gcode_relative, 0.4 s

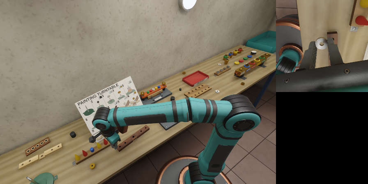R -80 495 125, -1 0 -100, 39 92 0, 24. Base. Camera -401 145 840, 69 34 -64, 36 -93 -11

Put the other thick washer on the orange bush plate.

G91 G1 X81.7 Y-48.3 Z10.3 A0.0 B0.0 C0.0 S0.0
